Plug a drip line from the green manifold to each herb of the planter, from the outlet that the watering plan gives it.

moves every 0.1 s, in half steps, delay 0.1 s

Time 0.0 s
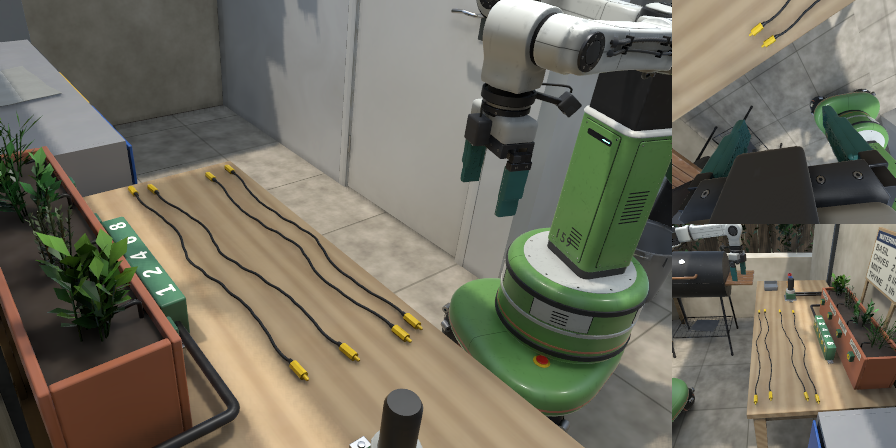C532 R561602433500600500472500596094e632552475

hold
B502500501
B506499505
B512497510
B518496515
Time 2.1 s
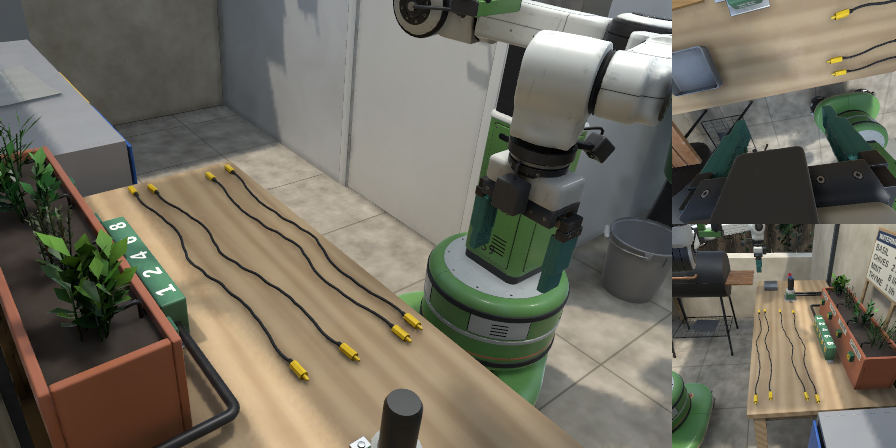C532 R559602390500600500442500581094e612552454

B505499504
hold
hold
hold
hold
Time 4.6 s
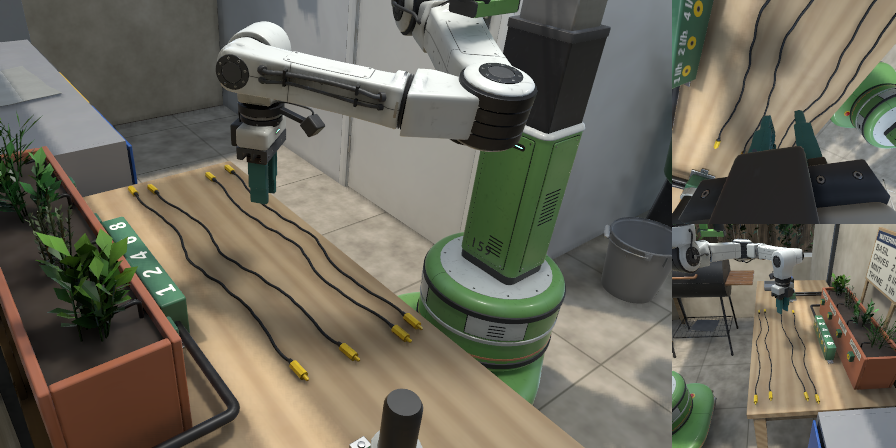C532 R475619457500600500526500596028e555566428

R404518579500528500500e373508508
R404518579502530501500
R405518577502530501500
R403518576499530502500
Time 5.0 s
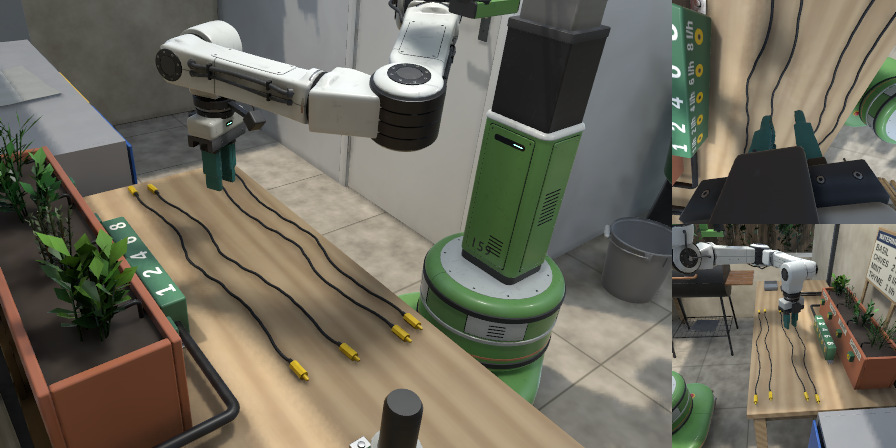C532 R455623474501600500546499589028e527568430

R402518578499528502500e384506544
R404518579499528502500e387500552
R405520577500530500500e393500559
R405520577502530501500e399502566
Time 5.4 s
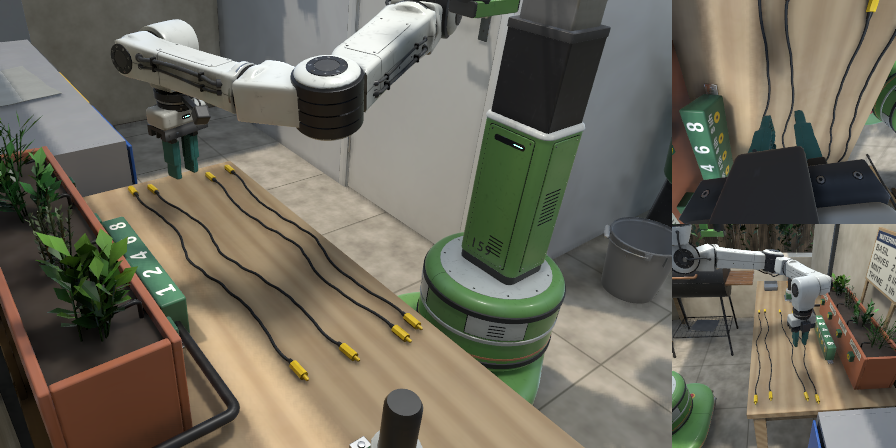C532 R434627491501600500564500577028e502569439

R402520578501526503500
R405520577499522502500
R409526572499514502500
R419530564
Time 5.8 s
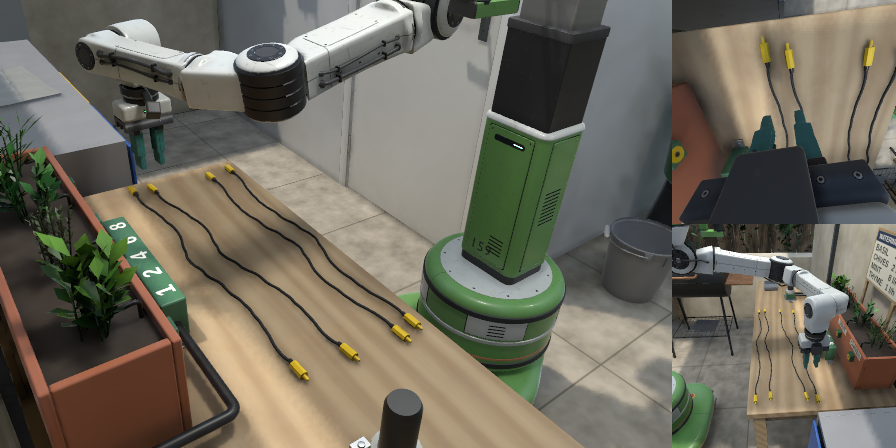C532 R414632508501600500577499564028e481570455

R439530548
R458526532
R479516515
hold
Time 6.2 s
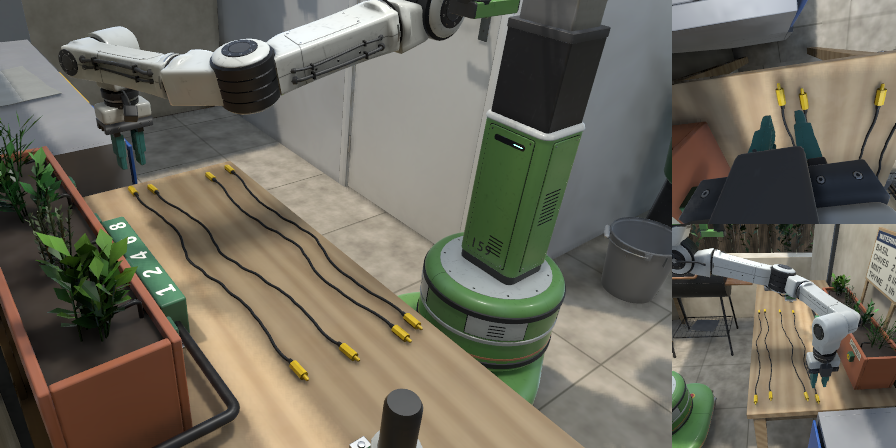C532 R402638517501600500578500563028e470573470

hold
hold
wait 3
R499498497
hold
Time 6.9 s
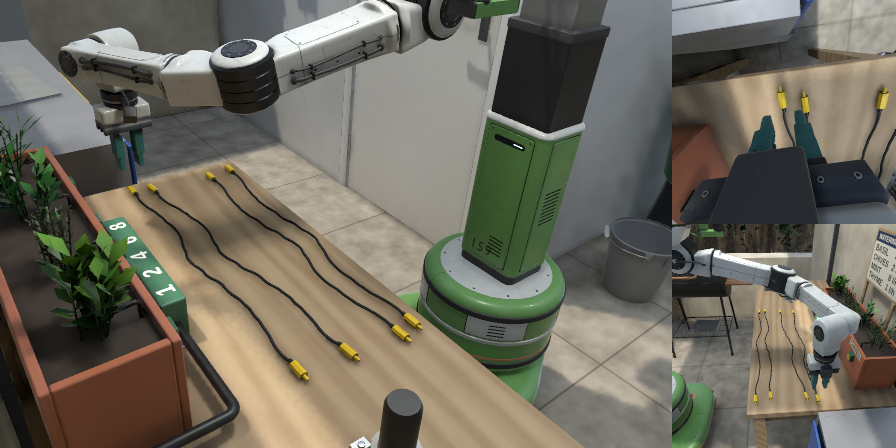C532 R402638517500600500577500563028e470573470

R500498500
hold
hold
R500520500500502500500
R500542500500504500500
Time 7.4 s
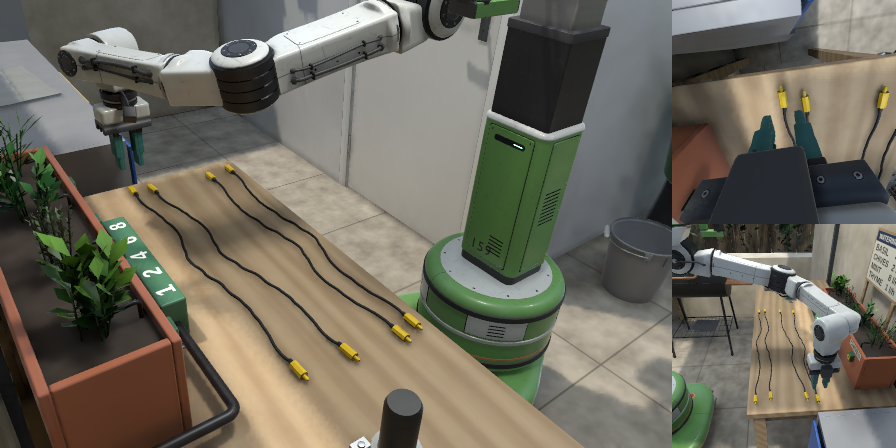C532 R402638517500600500577500563028e470573470

R500564500500504500500
R500570500500504500500
R502562501
R500544500
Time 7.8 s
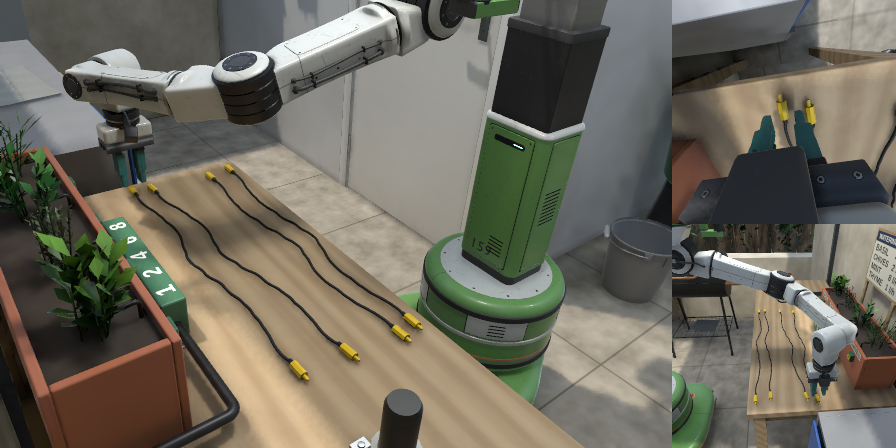C532 R402650517500600500579500561028e470580473

R500522500
hold
hold
R500502500500500500473
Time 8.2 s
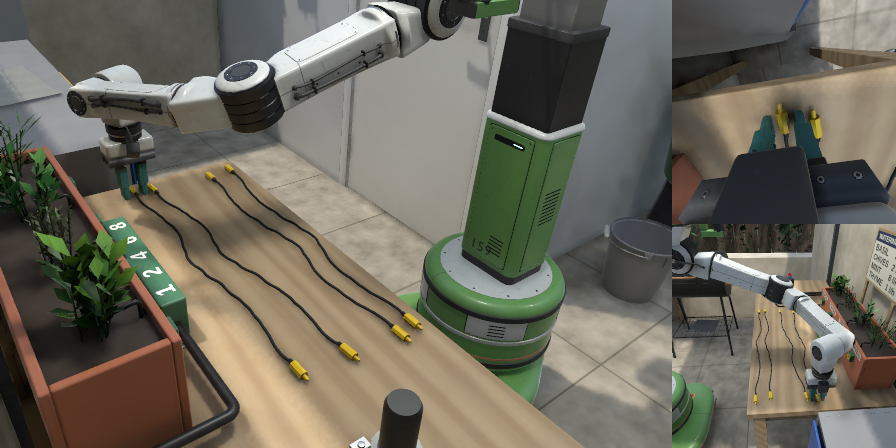C532 R402656517500600500579500561027e471583474

hold
hold
hold
R502502501
hold
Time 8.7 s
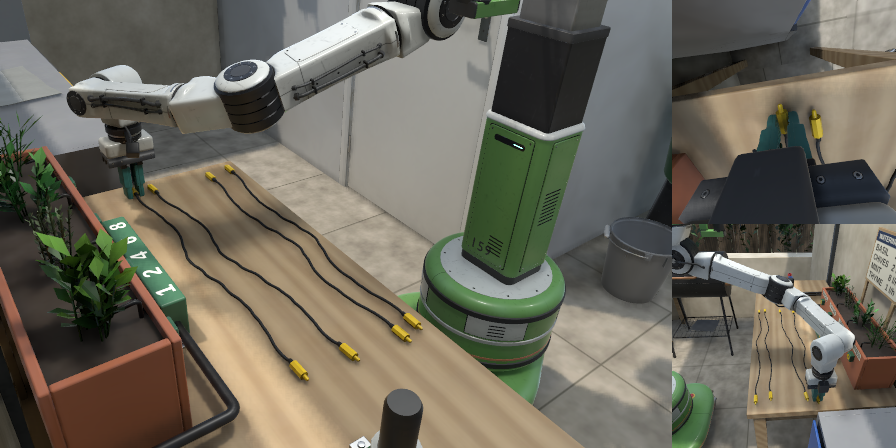C532 R402656517500600500579500561013e471583474

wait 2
R502482501
R503460499500498500500e498476488
R502444496500480500500e498468484
R500440496500462500500
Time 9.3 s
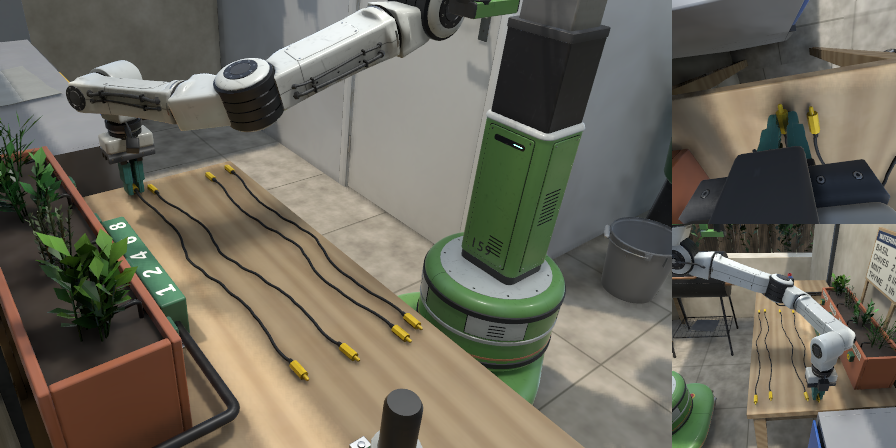C532 R402652517500600500579500561013e471581473

R500436494500446500500
R502434490500438500500
R504436484500436500500
R502438479500436500500e506472481
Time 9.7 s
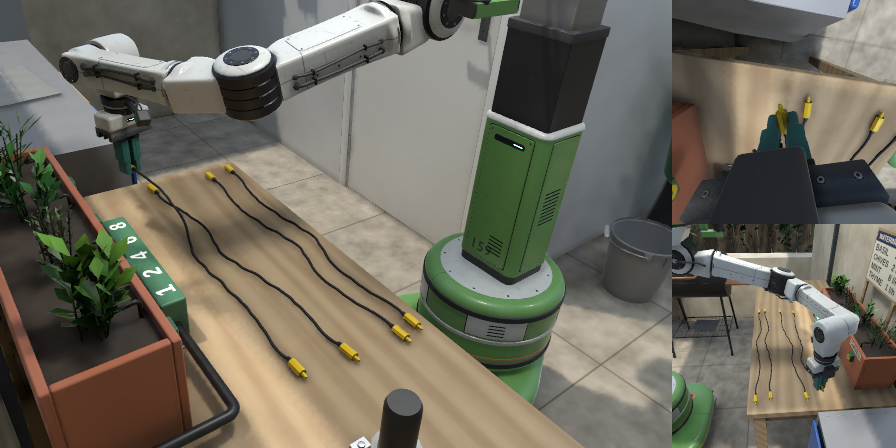C532 R402639516500600500553500585013e471575470

R503442473501436498500e506470481
R504446469501436498500
R507454457500436500500
R508464449500436500500
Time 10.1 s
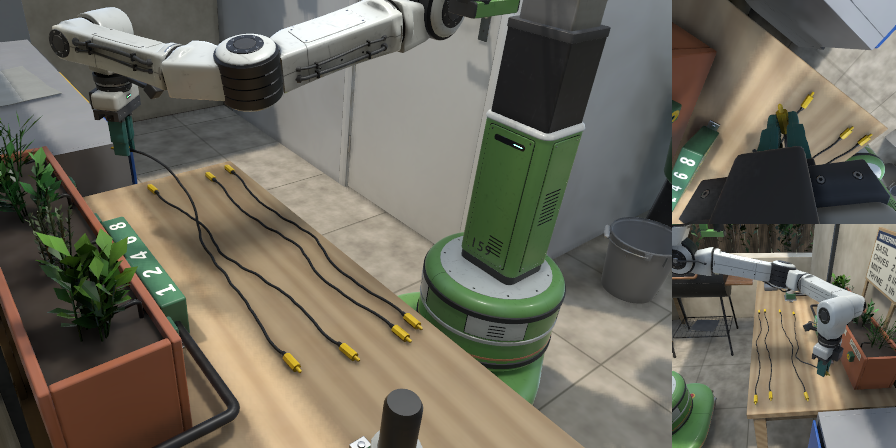C532 R403627510500600500508500600013e472570465

R510478441500434500500
R508490438500436500500e526498470
R505504437500442500500e524502473
R500516437500450500500e522506479
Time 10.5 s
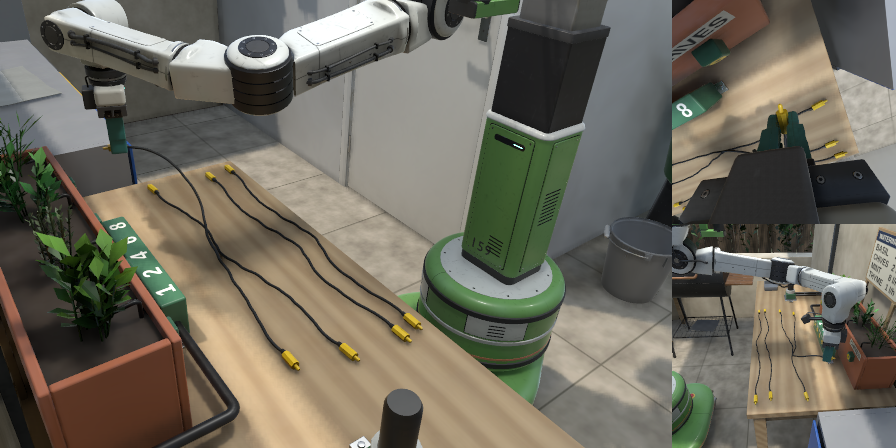C532 R404621498500600500462500592013e477569459

R491536449500470500500
R482546460
R477540473
R474520478
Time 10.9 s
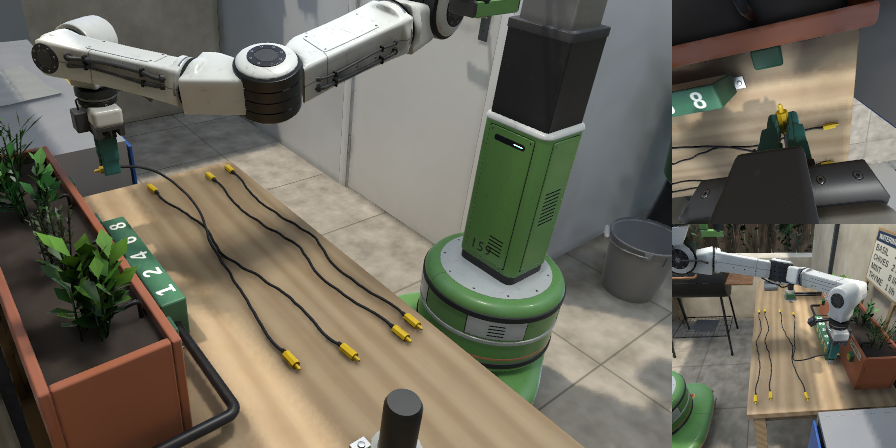C532 R403628487500600501441500581013e480572457

R486506488
R495500496
hold
hold
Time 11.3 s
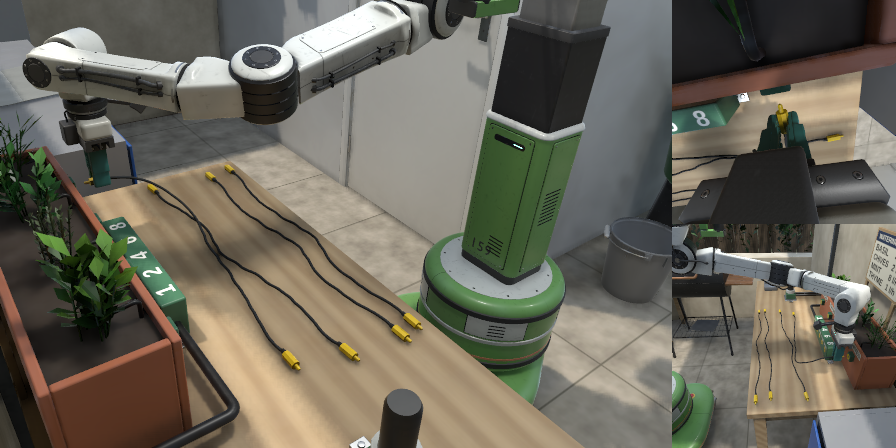C532 R399631484500600500441500581013e478572459

hold
hold
R499500502
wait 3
R493500495
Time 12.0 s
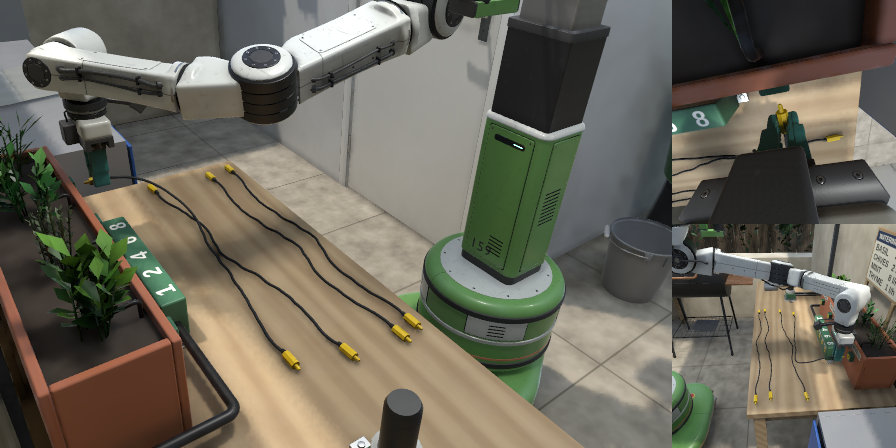C532 R399631484500600500441500581013e478572459

R487502490
R485502489
R486500488
R484498487
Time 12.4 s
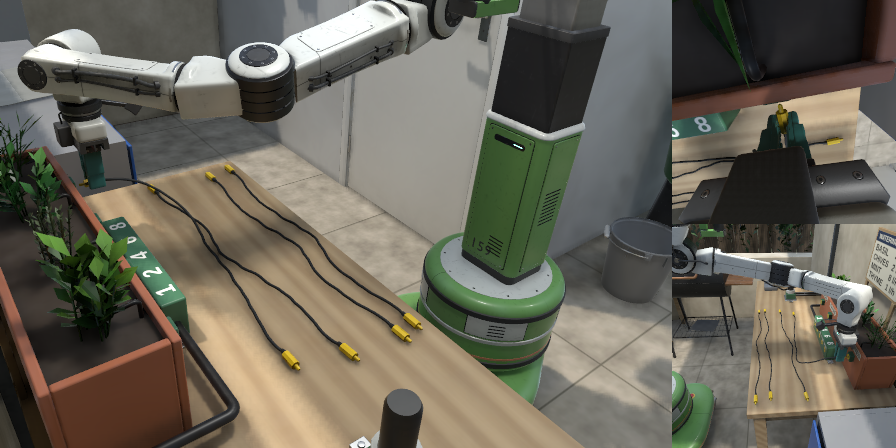C532 R397631483500600500441500581013e477572460

R483498489
R481500488
R480500485
R483500489
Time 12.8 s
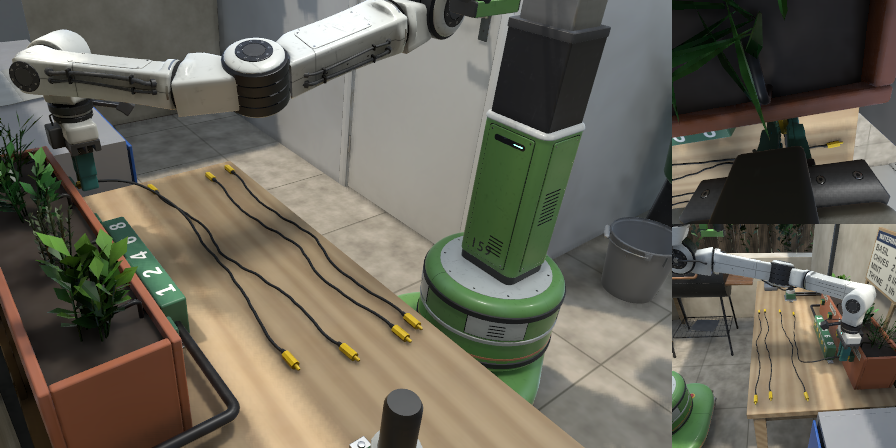C532 R394631480501600501441500581013e475571463

hold
R496500498
R503500503
R505500504
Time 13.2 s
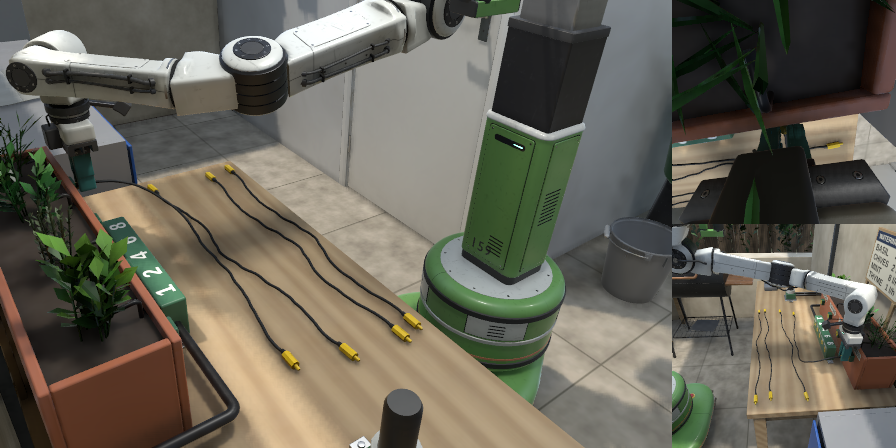C532 R394631480501600501441500581013e474571463

hold
hold
R501498503
R500500500501500498515
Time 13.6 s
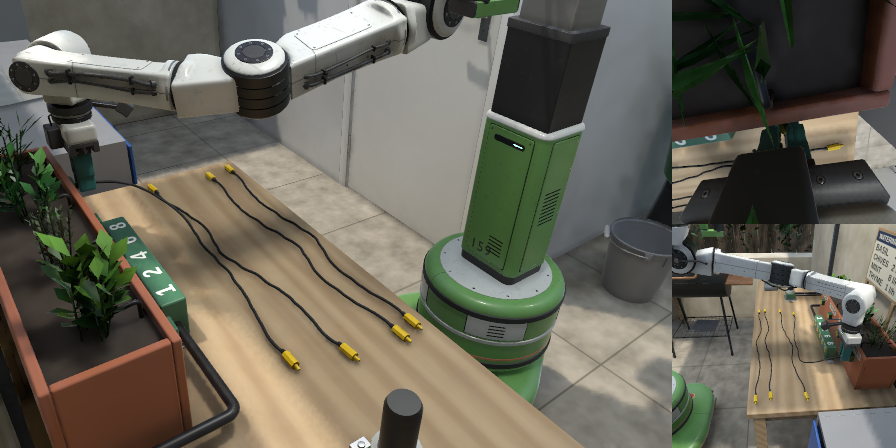C532 R394631480499600500441500581013e475571462

hold
hold
hold
R500498500
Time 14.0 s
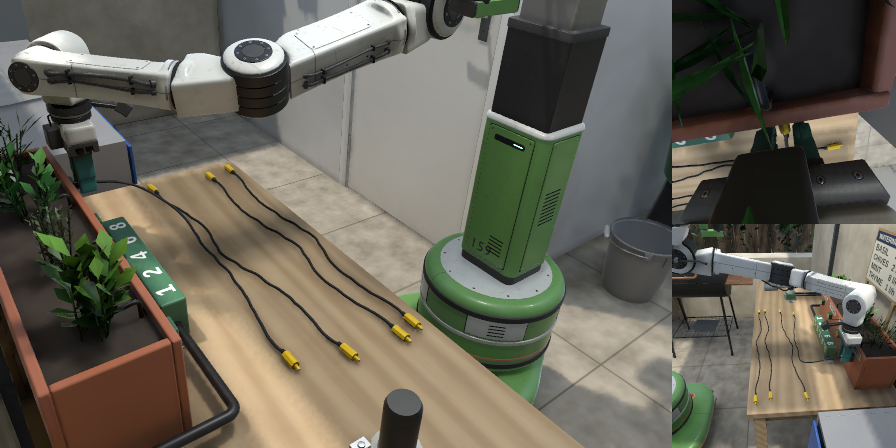C532 R394631480500600500441500581027e475571463

hold
R500496500
R503478503
R506460507500504500500e502476490
R514454514500522500500
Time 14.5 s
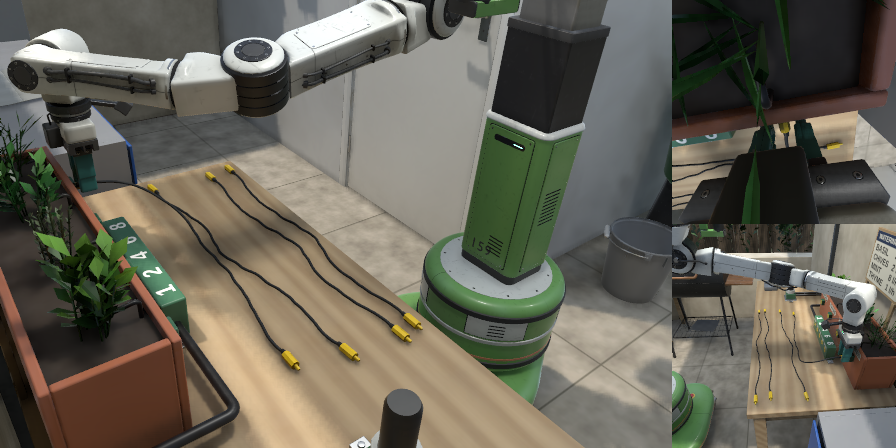C532 R394630480500600500441500581028e475571462

R522462525500544500500
R526472537500558500500
R525482545500564500500
R524492547500568500500
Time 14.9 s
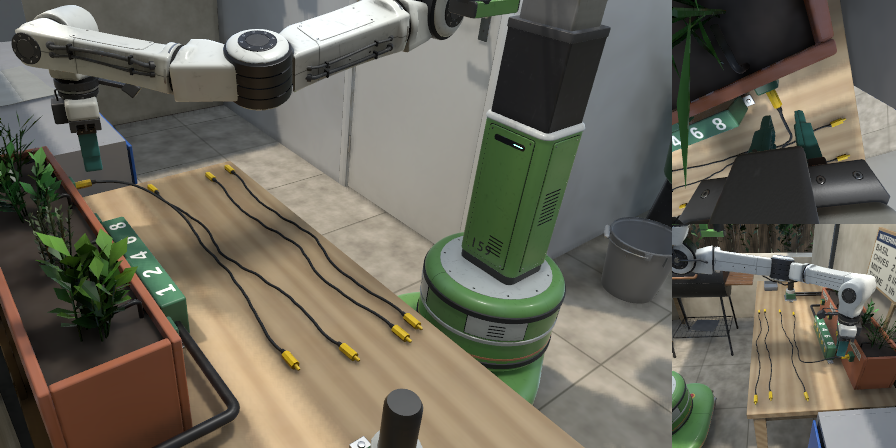C532 R398621485500600500465500594028e476567459

R523498549500568500500e501498498
R520502552500568500500e497492501
R518504551501568498500e492498508
R516506550501568498500e491504511
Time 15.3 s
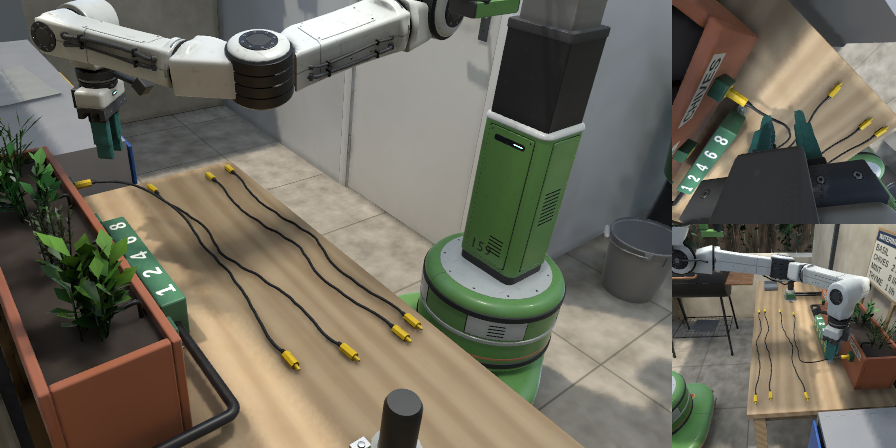C532 R403621496500600500515500599028e477566459

R518512551500568500500e494506508
R518516551500568500500
R516524550500564500500
R519544558500542500500
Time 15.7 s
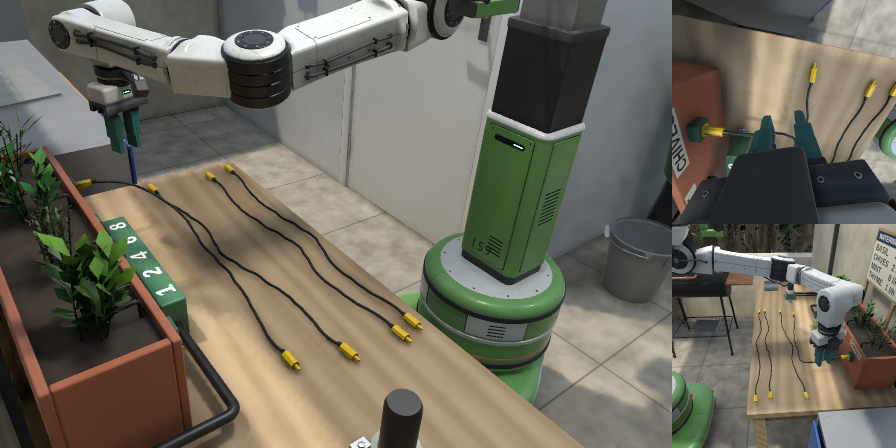C532 R406623506500600500560500580028e475567461

R523564564500518500500
R521566552
R514554534e499526513
R507528514
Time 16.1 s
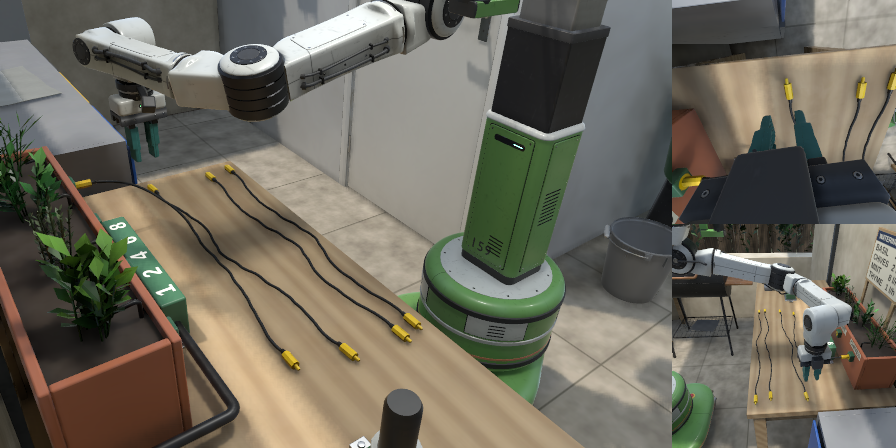C532 R411635518500600500575500566028e474575465

R500508504500500500500
R500500500
hold
R500502500
R500518500
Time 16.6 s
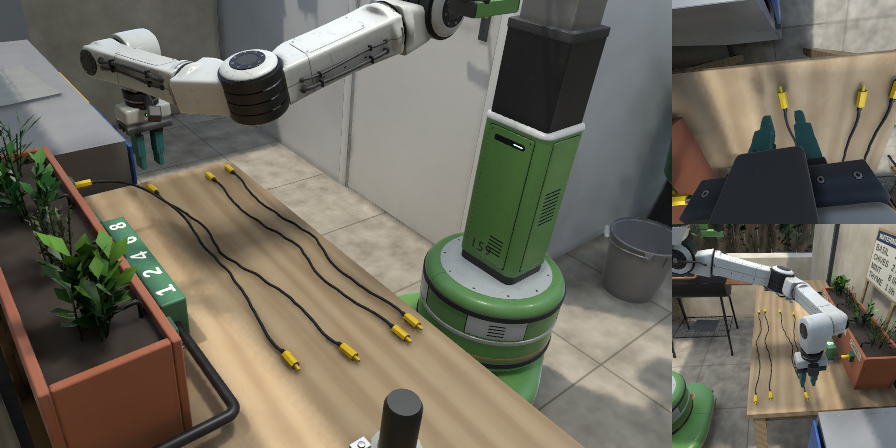C532 R411639520500600500575500566028e474576466

R500538500
R500558500
R502568501
R503560499
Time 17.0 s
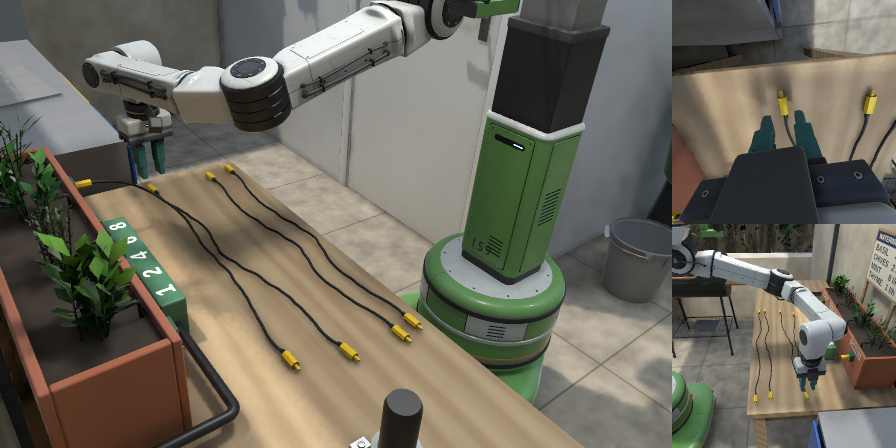C532 R411646520500600500575500566028e474580467

R500542500
R500520500
Re501498498
R500500500500500500473
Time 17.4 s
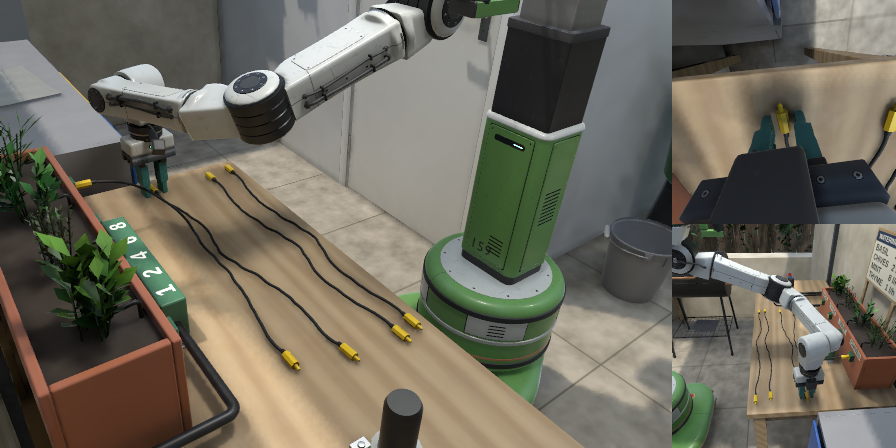C532 R411656520500600500575500566028e475585469

hold
hold
hold
hold
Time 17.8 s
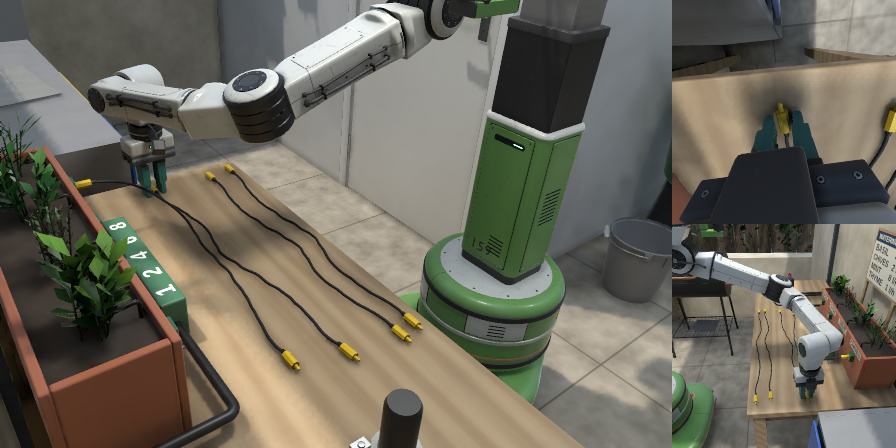C532 R411656520500600500575500566018e475585469

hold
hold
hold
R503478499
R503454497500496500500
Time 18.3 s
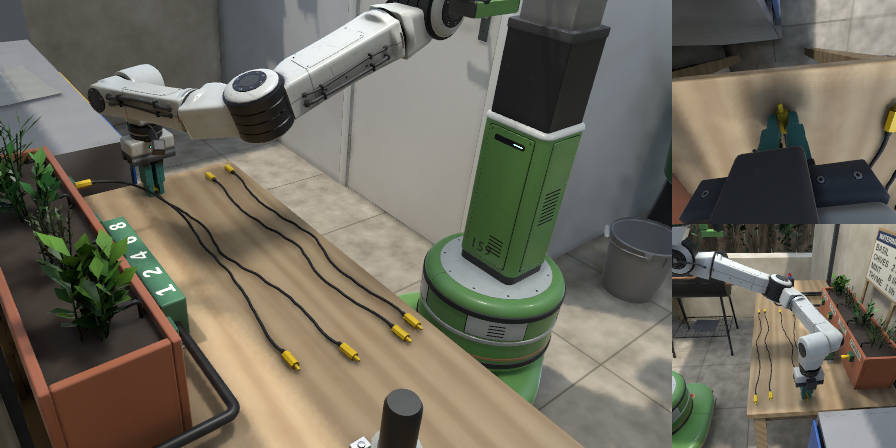C532 R411656520500600500575500566013e475585469

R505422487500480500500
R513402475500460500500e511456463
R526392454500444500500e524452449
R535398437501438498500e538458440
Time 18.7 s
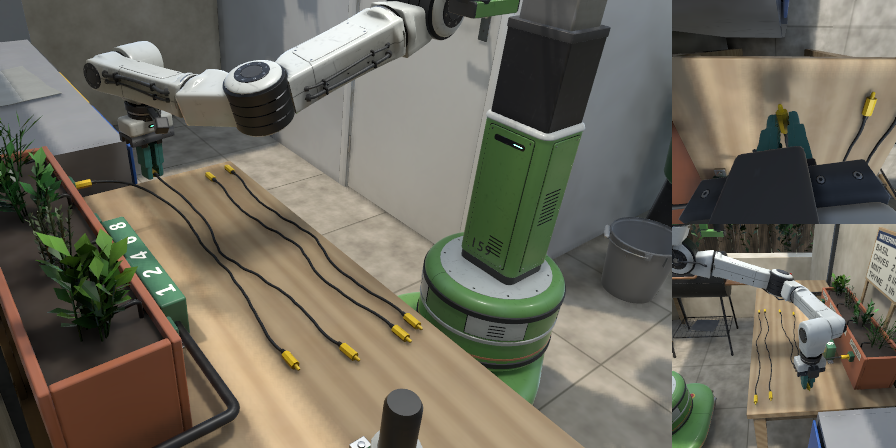C532 R413641517500600500564500577014e476578464

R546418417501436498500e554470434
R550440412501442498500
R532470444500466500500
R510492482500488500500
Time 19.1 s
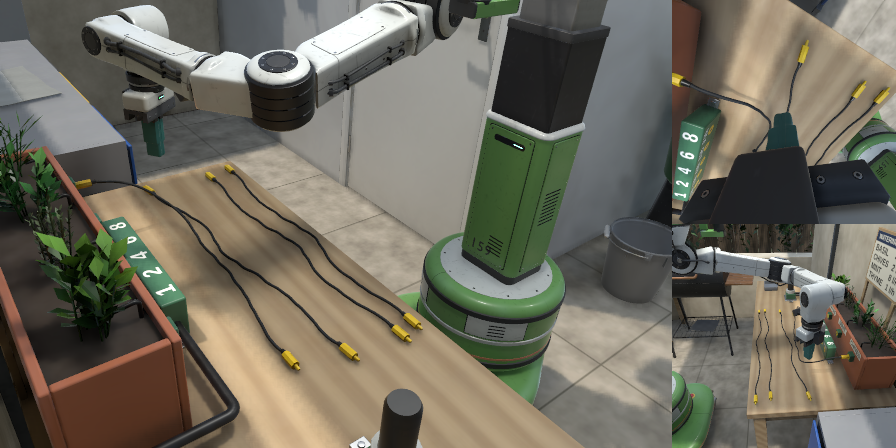C532 R422623501500600500525500597000e486572450

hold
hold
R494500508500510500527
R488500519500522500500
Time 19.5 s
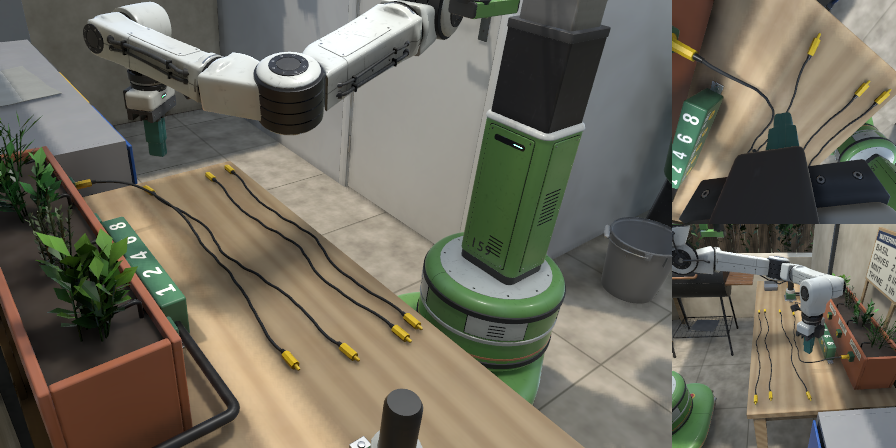C532 R423622499500600500520500598000e488572449

R481504531500536500500
R476510537500548500500
R471516544500558500500
R467524547500560500500
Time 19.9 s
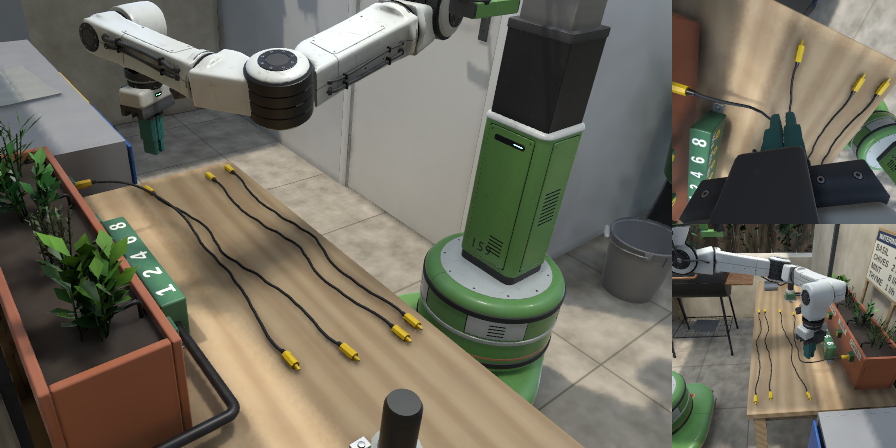C532 R419623505500600500543500590011e483571453

R465542553500542500500e459506546
R466558551500522500500
R475558539499510502500
R485550524
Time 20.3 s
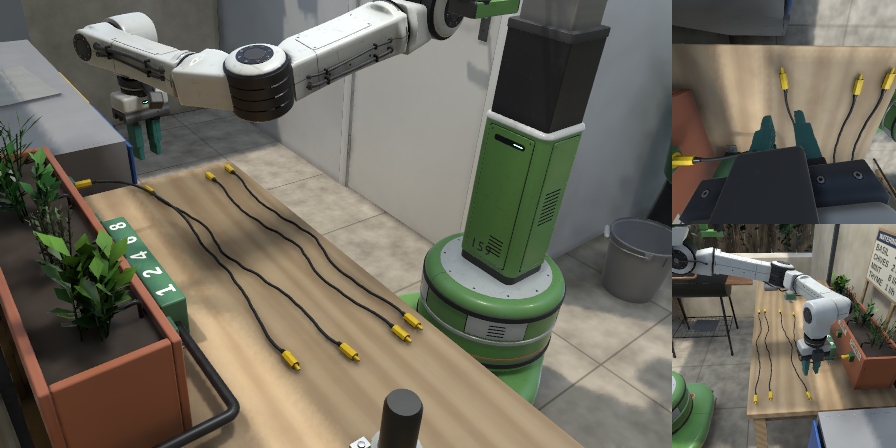C532 R412632515501600500569499573027e475573462

R494528510
hold
R500500500
hold
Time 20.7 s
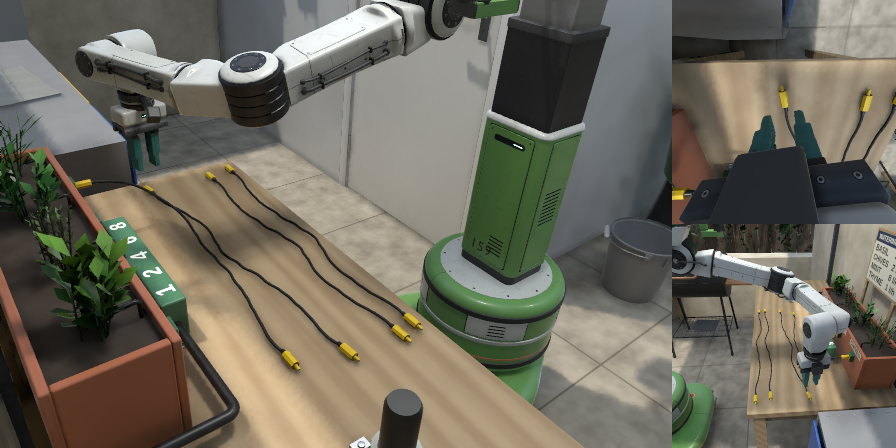C532 R410639518500600500570500572027e474577466

hold
hold
R502518501
R501540503500498500500
R501560503
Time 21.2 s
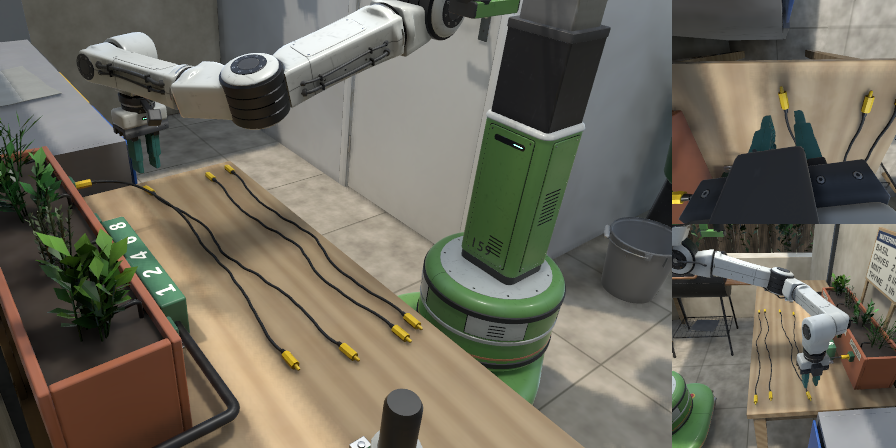C532 R410641518500600500570500572027e474578466

R500566500e504530510
R502558501e502524510
R500542500e501516507
R500522500
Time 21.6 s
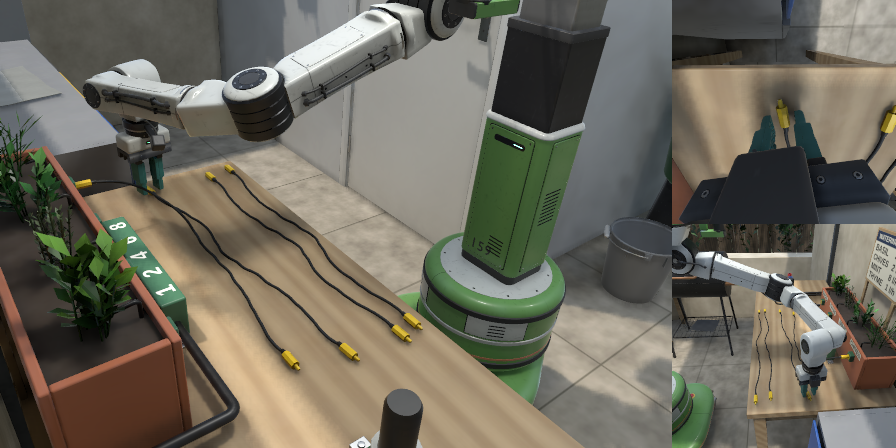C532 R410654519500600500569500572027e475584468

hold
hold
R500500500500500500473
hold
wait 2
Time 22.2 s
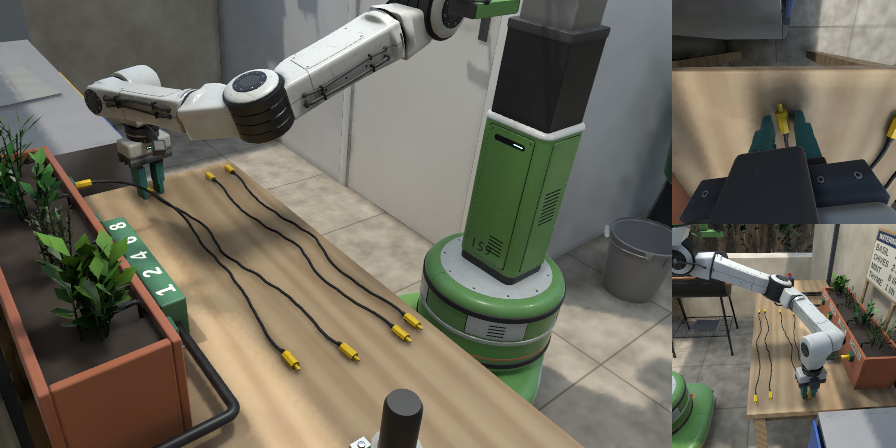C532 R410656519500600500569500572026e475585469

hold
hold
hold
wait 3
R500478500
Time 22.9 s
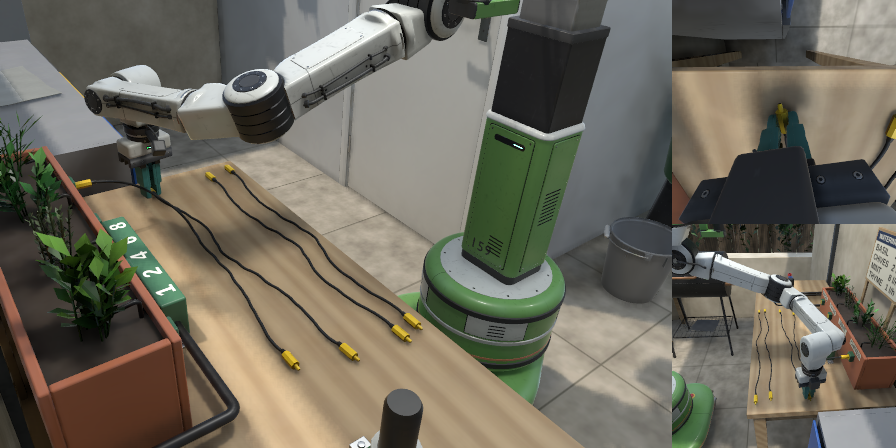C532 R410656519500600500569500572013e475585469

R502454496500496500500
R507422488500480500500
R515402476500462500500
R525392456500448500500e523454451
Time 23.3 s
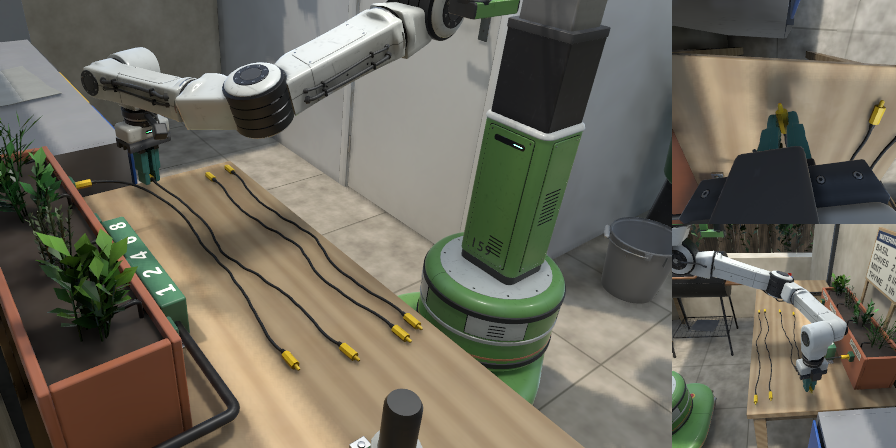C532 R411644517500600500562500579013e475581466

R536398439501442498500e536454441
R549416419501440498500
R557440405501440498500
R562466394501438498500
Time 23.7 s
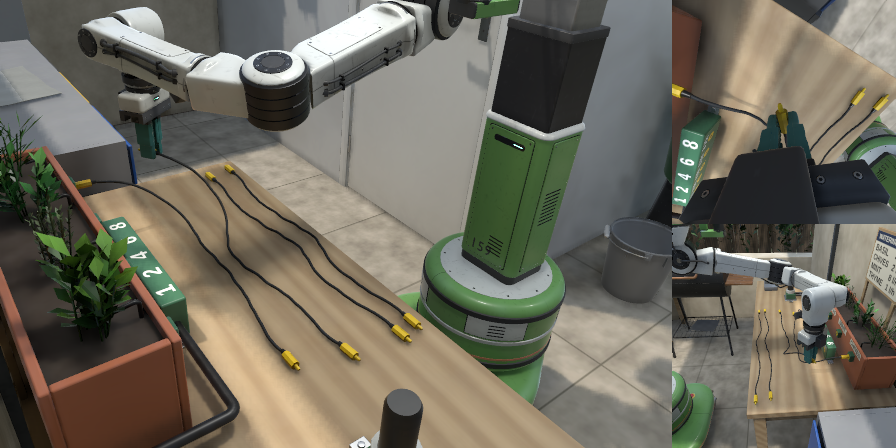C532 R419624502499600500524500597013e483573454

R566484389501438498500e590502436
R567496387498440499500e596504441
R567498387498440499500e596510451
R567502387501440498500e598510459
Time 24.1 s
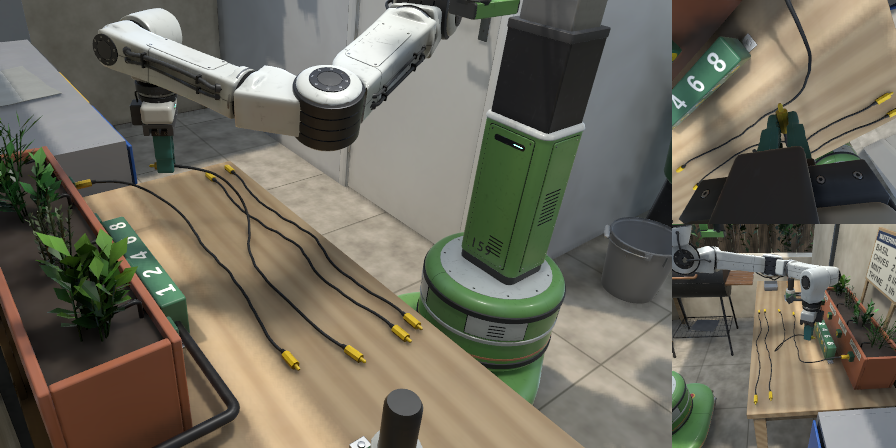C532 R433621479499600500479500598013e502573440

R564508388501442498500
R555526400500454500500
R540546415498468499500
R522570438498484499500
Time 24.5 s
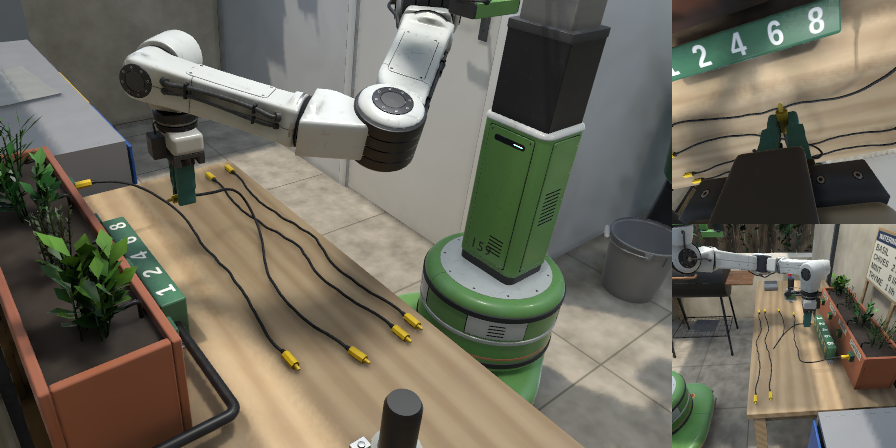C532 R445625456500600501444499583013e522577433

R506586459e521534507
R494586478e506532511
R488572486e495528513
R481548488
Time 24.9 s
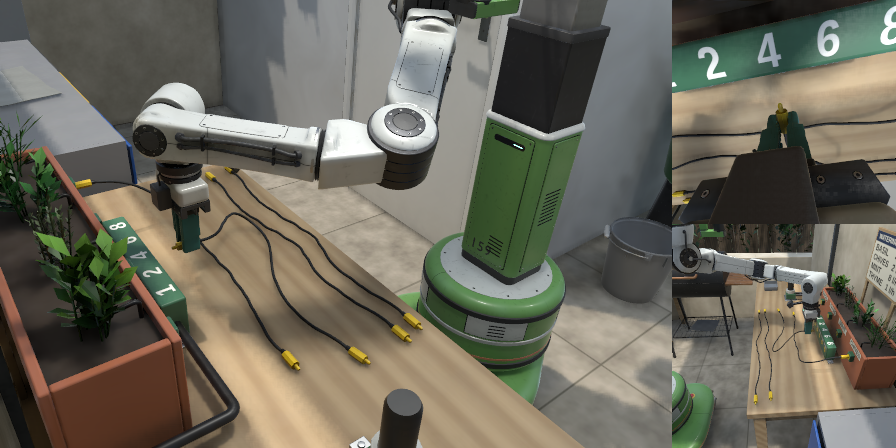C532 R446642448500600500441500581013e528584434

R480528485
R485510489
hold
hold
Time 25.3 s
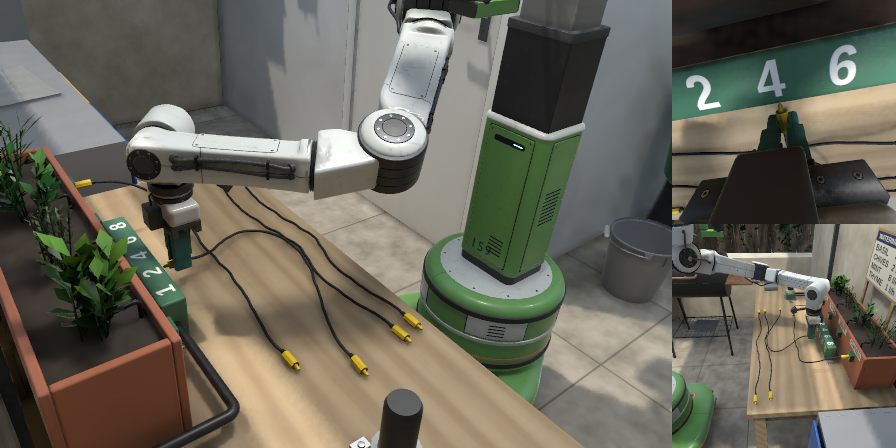C532 R443648446500600500441500581013e525587436

hold
hold
hold
hold
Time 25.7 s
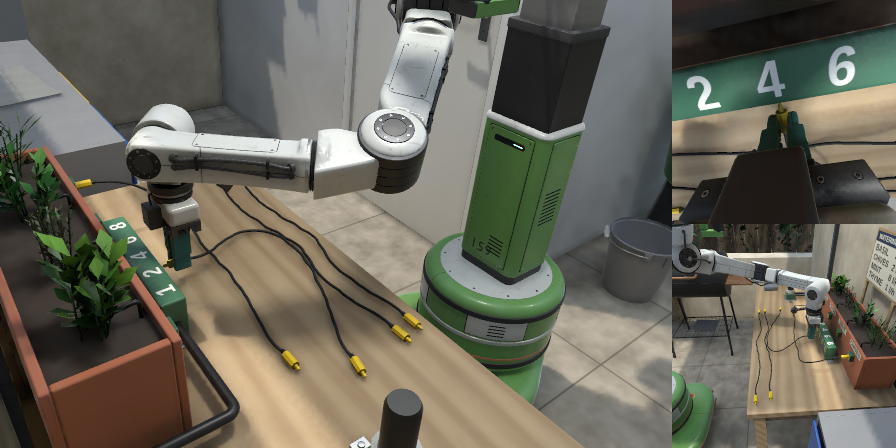C532 R443647446500600500441500581013e525587436

hold
R493500497
R488500493
R487500490
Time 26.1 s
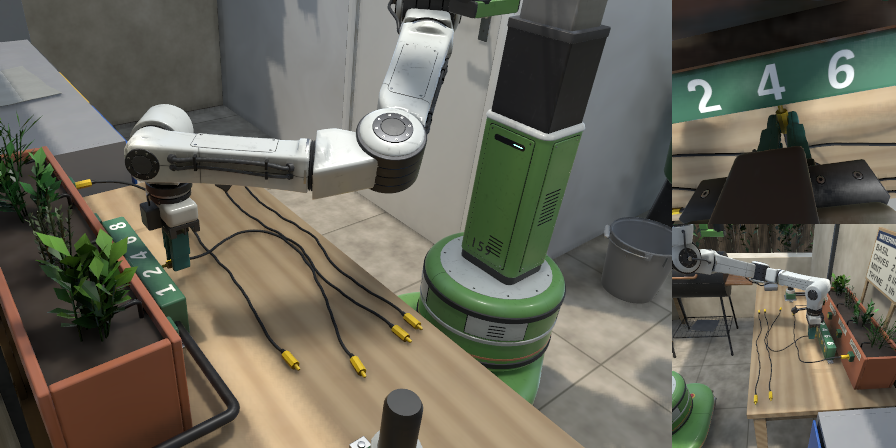C532 R442647446500600500441500581013e524587436

R487498490
R485498489
R483498489
R482500486
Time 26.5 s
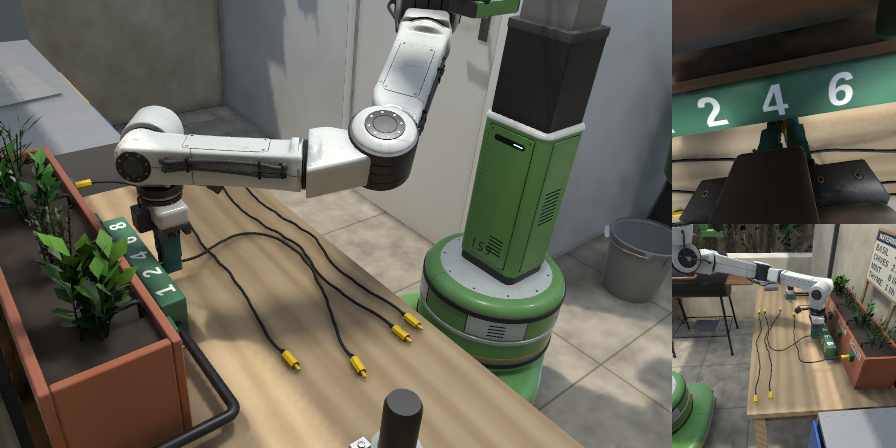C532 R439647443501600500441500581013e521586436

R478500484
hold
hold
R494500498
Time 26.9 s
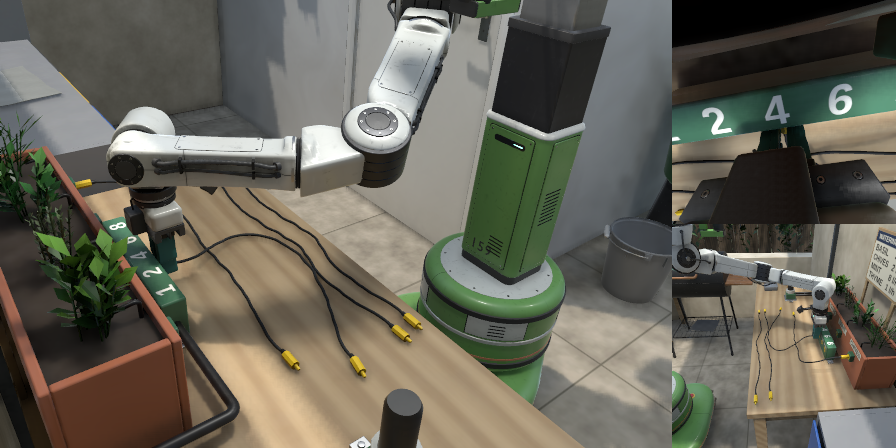C532 R438647442502600501441501581013e519585437

R503500503
R505500504
hold
hold
